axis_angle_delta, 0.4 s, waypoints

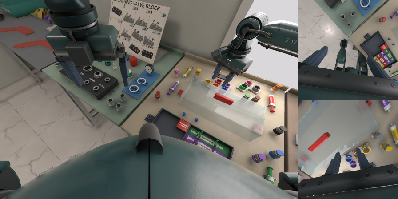R 490 -303 957, 0 -1 -100, 87 49 -1, 43. L 332 120 1101, 0 0 -100, 0 -100 0, 110. Base. Head 0 52. Camera 104 0 1313, 62 0 -79, 0 -100 0

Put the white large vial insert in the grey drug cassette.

right position: 7.5 -6.5 -5.0; rotation: -0.01 -0.03 -1.00 26.1
left position: 0.0 0.0 0.0
base: 0.0 0.0 0.0
head: 0.0 -0.1
